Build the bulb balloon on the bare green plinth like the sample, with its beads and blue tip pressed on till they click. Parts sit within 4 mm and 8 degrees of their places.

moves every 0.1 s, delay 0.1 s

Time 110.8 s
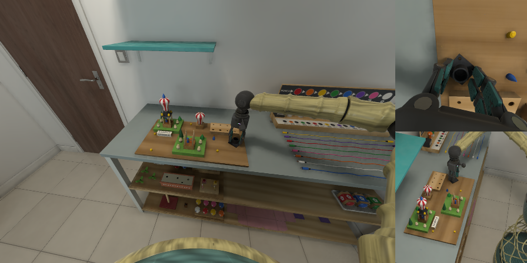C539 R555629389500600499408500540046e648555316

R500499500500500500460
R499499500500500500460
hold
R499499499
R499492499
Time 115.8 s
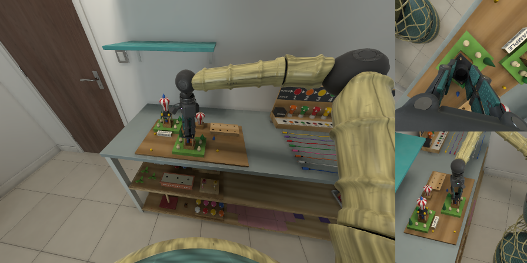C539 R490605379500600499472501596038e601529338

R500500499
R500496499
R500488500
R506483499500503500500
R516483497500508500500
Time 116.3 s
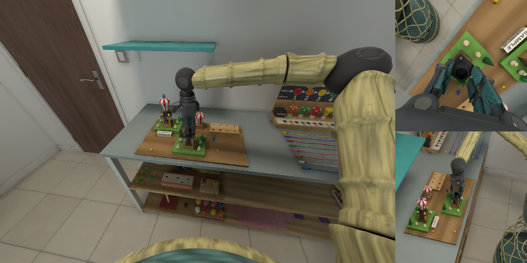C539 R490602378500600499472501596040e602528338

R526490495500512500500
R532500494500515500500
R534510495500517500484
R534514495500517500500
R534517494500517500500
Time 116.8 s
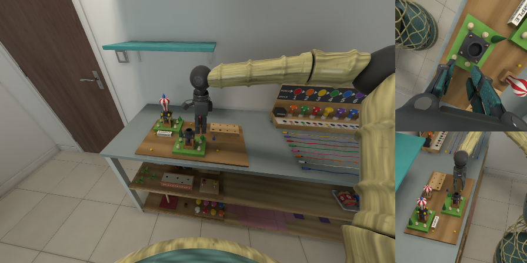C539 R506601376499600500498500600027e614526330

R534520493499517499500
R534524494499516499500
R533529495500516500500
R530531495500515500500e525516490
R525533495500512500500
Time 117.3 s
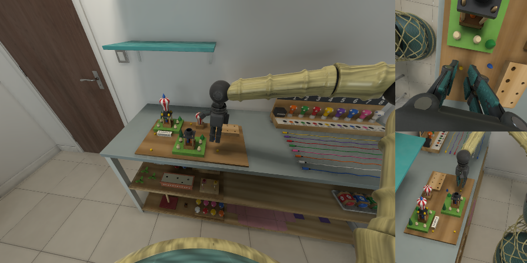C539 R524614372499600499529501596024e629530322

R518532496500509499500
R509526498
R503517499500501500500
R500508500
R500502500
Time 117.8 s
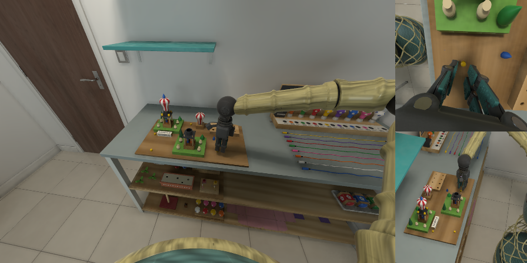C539 R531628371499600499540501592024e635537321

R499500500
R499500500
hold
hold
R500504500
R500509500
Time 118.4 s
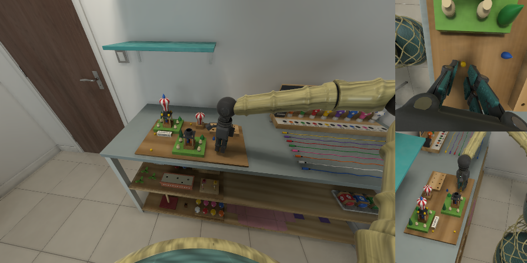C539 R531629371499600499540501592024e635537321

R499510500
R499508500
R500507500
R500506500
hold
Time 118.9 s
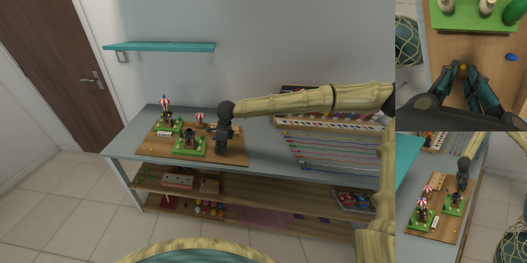C539 R531633371499600499540501592024e634539323

hold
R499499499500501500476
hold
R500500500
hold
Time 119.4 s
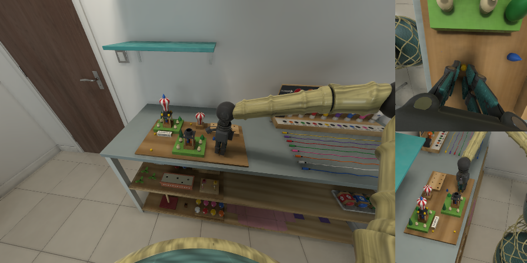C539 R531634371499600499540501591012e634539323

R500499500
R500493500
R498485500
R493474499500502500500
R487466499500505499500
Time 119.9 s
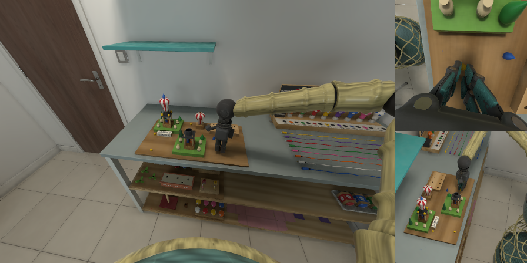C539 R530630371499600499541501591012e634538322

R479462499500509499500
R472464499500512500500e480480505
R468467499500514500500e476481507
R465470498500515500500
R463474498500515500500
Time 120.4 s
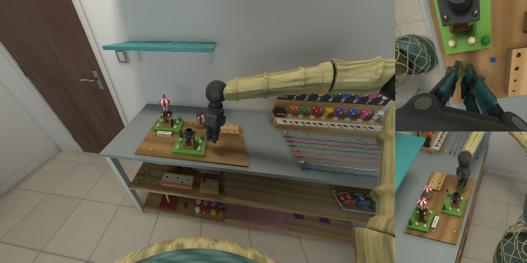C539 R517610371500600499559501581012e625526323

R462477498500515500500
R465483498500515500500
R470489499500514501500
R478498499500510501500
R487505500500506500500
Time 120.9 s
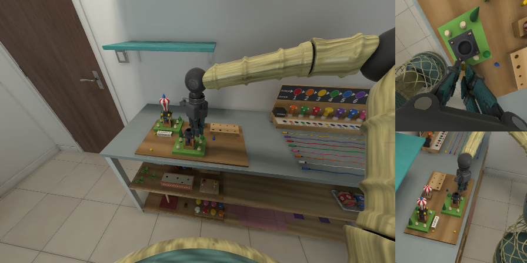C539 R499601370500600499578501562012e609516327

R494507500
R498504500
hold
R500500499
hold
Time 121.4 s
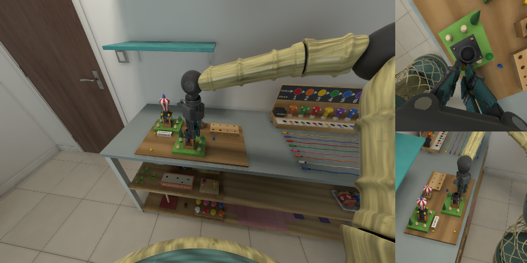C539 R496603370500600499581501559012e605515329

hold
R500500500
R500502500
R501504500
R501505499
R500505499
R499504500
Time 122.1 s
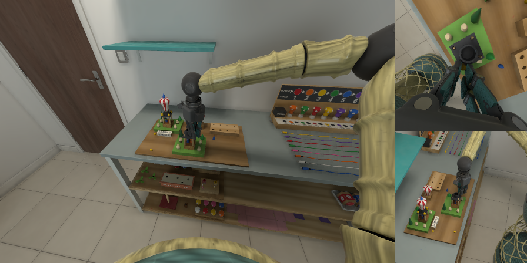C539 R497605370500600499581501559012e605516329

R499504500
R500505500
R500505500
R500505500
R500507500500500500500
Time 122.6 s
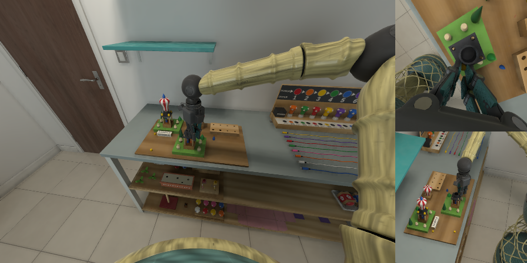C539 R496607370500600499581501559012e605517330

R500509500
R500509500
R500500500
hold
R500500500500500500500
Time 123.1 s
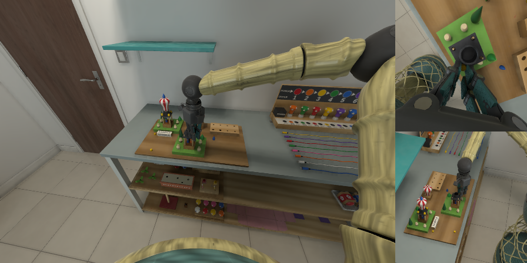C539 R496607370499600500580501559012e605517330

hold
hold
hold
R500500499500500500510
R500500499
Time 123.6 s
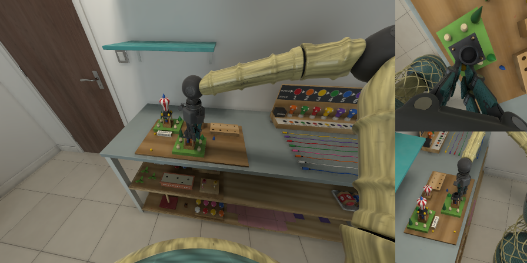C539 R497607370499600500580501559012e605517330

hold
hold
R499496500
R499488500
R499478506
R497470518
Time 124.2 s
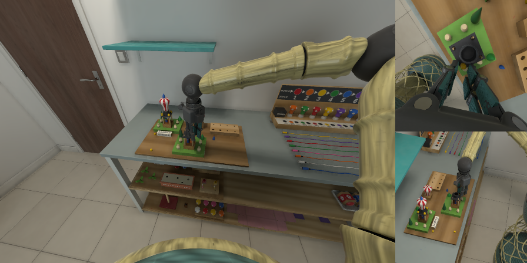C539 R496605370499600500580501559022e605516329

R496471531499500500503
R494479541
R493488548
R492494551
R492500551
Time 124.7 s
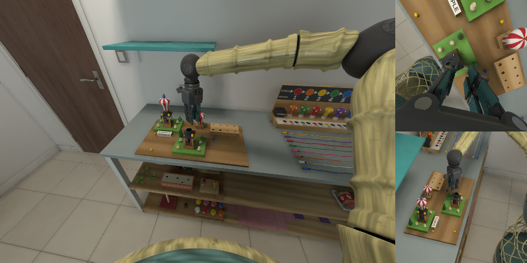C539 R494592387499600499581502559025e599515332

R493505551
R493510551
R493514549
R493520547502500499500
R494526544
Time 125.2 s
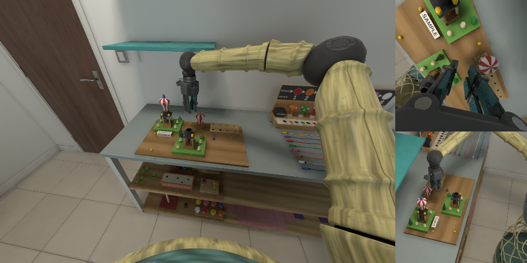C539 R491595415499600498580502559025e584524342

R495532540
R496539535
R496543528
R496544519
R498541511
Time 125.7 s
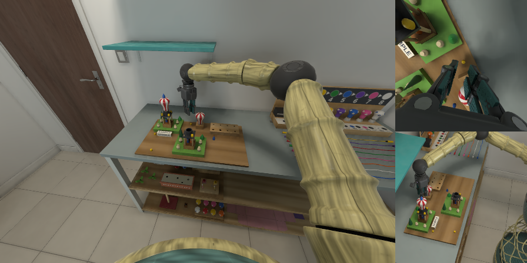C539 R488613436500600499581501559025e571539350

R500533504
R500522501
R500511500
R499504500
hold
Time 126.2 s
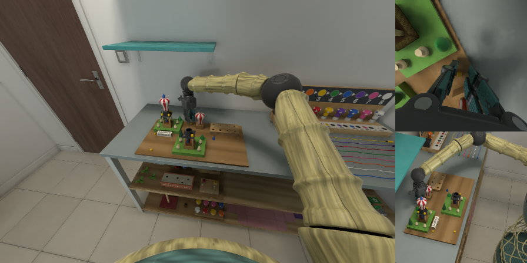C539 R488628439500600499581501559025e569547353

R500500499
hold
hold
R499496500500501500500
R499494500500503500500
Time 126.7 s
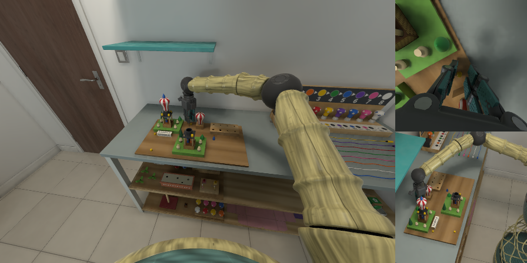C539 R488628439500600500581500559025e569547353

R498494499500506500500
R498496498500508500500
R498501499500507500500
R498505499500505500500
R499506499499503500500
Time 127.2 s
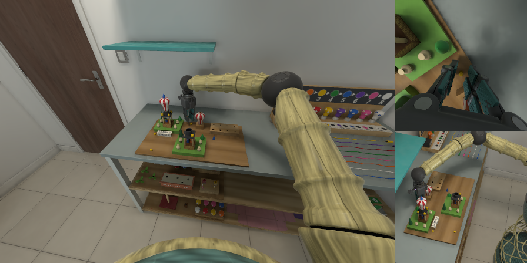C539 R487626438500600500586500551025e568546353

R500504500
hold
hold
hold
R500497500501502500500
R500495499500504500500
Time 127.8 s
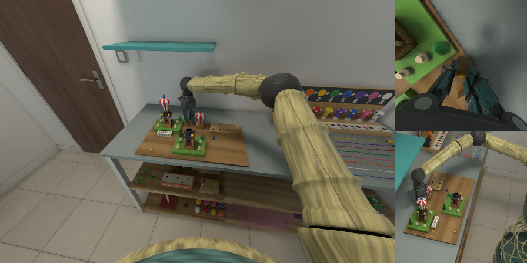C539 R487628438500600499588501548025e568547353

R500495499500508500500
R500496500500511500500
R500498500500512500500
R499499499500512500500
R499502499500509500500
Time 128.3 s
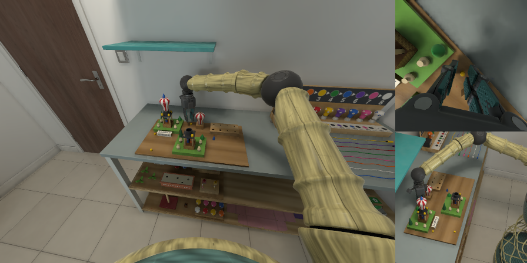C539 R487626438500600499594501534025e568545353

R500505500500506500500
R500506500
hold
R500501499
hold
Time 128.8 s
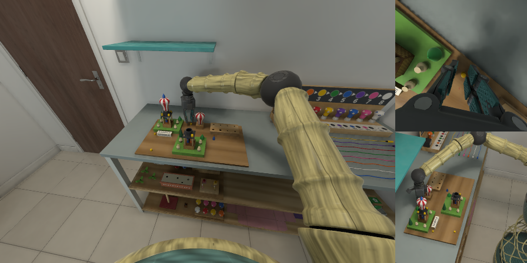C539 R487628438499600499597501524025e567545353

R500500500
hold
R500500500
R504502502
R508505505
R506509504
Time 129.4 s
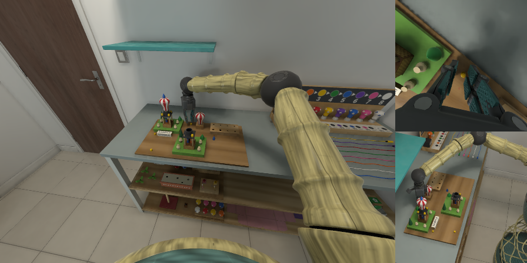C539 R487629438500600499597501524025e568546353

R502512501
R500510500
R500506500
hold
hold
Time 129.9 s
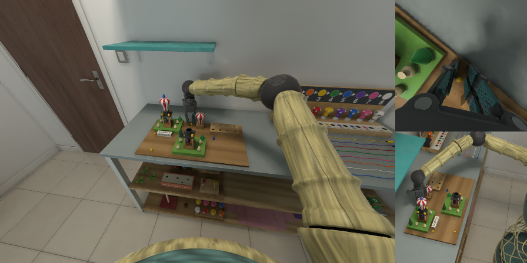C539 R489634439500600499597501524025e568548354

R499500500500500500475
hold
R500500500
hold
R500498500
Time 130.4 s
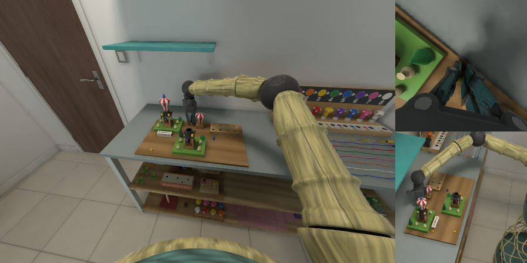C539 R489634439499600499597501524012e568549354

R500492500
R500483499
R499471494501499500500
R499461487500498500500
R498459478500496500500
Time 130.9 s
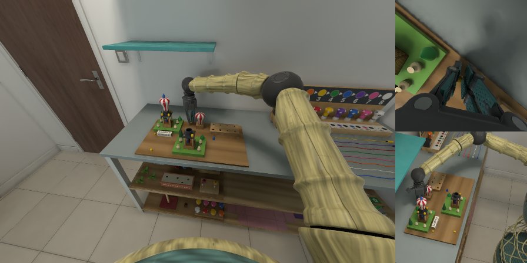C539 R489627438499600500597501525012e569544352

R496462471500494500500
R496467464499492500500
R496472460499491500500
R496477457499490500500
R495480454499490500500
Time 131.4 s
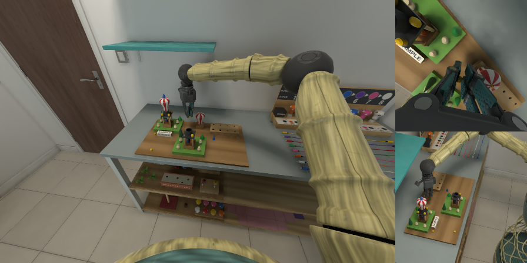C539 R487607422499600501593500536012e578530346

R495485453499490500500
R495489453499490500500
R496493455499490500500
R496498458498491500500
R496505469498493500500
